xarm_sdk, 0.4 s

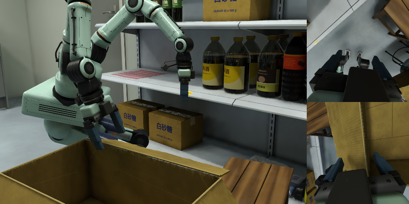R 107 -479 599, 32 2 -95, -51 -84 -19, 94. L 363 -10 617, 0 0 -100, 0 -100 0, 94. Camera 280 -1412 949, -4 97 -25, 100 3 -2
right.set_servo_cartesian([107.4, -478.9, 598.7, -168.4, -15.0, -34.6])
right.set_gripper_position(850)
left.set_servo_cartesian([363.4, -9.8, 616.6, 180.0, 0.0, 0.0])
left.set_gripper_position(850)

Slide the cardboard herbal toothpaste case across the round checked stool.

right.set_servo_cartesian([132.6, -460.1, 569.8, -168.3, -15.1, -37.1])
left.set_servo_cartesian([363.5, -9.8, 616.6, 180.0, 0.0, 0.0])
